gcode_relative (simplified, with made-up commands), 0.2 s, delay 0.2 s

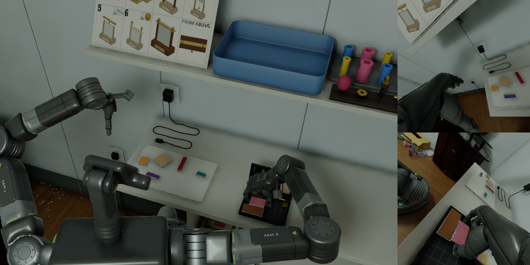R 380 -447 23, -1 -8 -100, 37 92 -8, 36, tips 16 11 125, 15 80 125, 6 45 63, -10 43 56, -22 42 51. L 503 48 323, 0 0 -100, -100 0 0, 96, tips 15 12 123, 21 -106 124, 4 -106 125, -13 -107 122, -28 -104 102. Camera -554 -212 1255, 73 -2 -69, -3 -100 -1

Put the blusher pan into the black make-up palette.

T1 G91 G1 X0.0 Y0.0 Z0.0 A0.0 B0.0 C0.0 S39.7
T1 M100 (thumb) 0.2 -1.2 0.0
T1 M100 (index) 0.1 1.1 -0.1
T1 M100 (middle) 0.0 -0.5 4.8
T1 M100 (ring) 0.3 -0.4 1.8
